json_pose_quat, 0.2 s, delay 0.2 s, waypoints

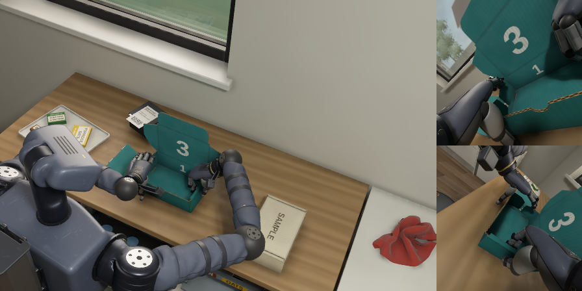R 568 -95 827, 1 -6 -100, -6 100 -6, 5, tips 15 35 123, 23 56 124, 6 56 123, -10 42 57, -22 41 52. L 522 97 815, 38 15 -91, -85 -34 -41, 96, tips 15 29 113, 21 -122 113, 5 -123 115, -12 -124 111, -29 -119 90. Base. Camera -409 -649 2160, 64 33 -70, 52 -85 8
{"right": {"position": [0.568, -0.095, 0.827], "rotation": [0.002, -0.032, 0.999, -0.028], "gripper": 0.005, "thumb": [0.015, 0.035, 0.123], "index": [0.023, 0.056, 0.124], "middle": [0.006, 0.056, 0.123], "ring": [-0.010, 0.042, 0.057], "little": [-0.022, 0.041, 0.052]}, "left": {"position": [0.522, 0.097, 0.815], "rotation": [0.172, -0.811, 0.547, -0.118], "gripper": 0.096, "thumb": [0.015, 0.029, 0.113], "index": [0.021, -0.122, 0.113], "middle": [0.005, -0.123, 0.115], "ring": [-0.012, -0.124, 0.111], "little": [-0.029, -0.119, 0.090]}, "base": [0.000, 0.000, 0.000]}

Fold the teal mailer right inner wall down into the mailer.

{"right": {"position": [0.573, -0.103, 0.857], "rotation": [0.000, -0.030, 0.999, -0.028], "gripper": 0.012, "thumb": [0.015, 0.033, 0.124], "index": [0.023, 0.061, 0.125], "middle": [0.006, 0.060, 0.124], "ring": [-0.010, 0.043, 0.057], "little": [-0.021, 0.041, 0.053]}, "left": {"position": [0.524, 0.098, 0.807], "rotation": [0.158, -0.809, 0.556, -0.108], "middle": [0.007, -0.113, 0.118], "ring": [-0.012, -0.124, 0.110], "little": [-0.028, -0.118, 0.091]}}
